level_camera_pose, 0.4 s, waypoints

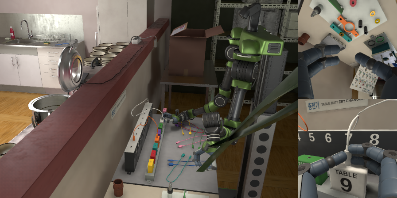R 108 980 1944, -97 -17 -16, -15 -7 99, 3, tips 0 -9 128, 12 10 131, -12 11 131. L 249 804 1062, -39 91 -14, 52 9 -85, 25, tips 0 22 129, 12 -20 131, -12 -20 131. Base. Camera 1097, 0 39 92, 100 -1 0
R527745736403483484485493599003t500500500i500500500m500500500 L562701516461591486552509415025t500500500i500500500m500500500 B500500500

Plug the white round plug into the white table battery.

R527745736403482485485496599000t500512492i500490493m500489494 L562701516460591487552510415024t500500501
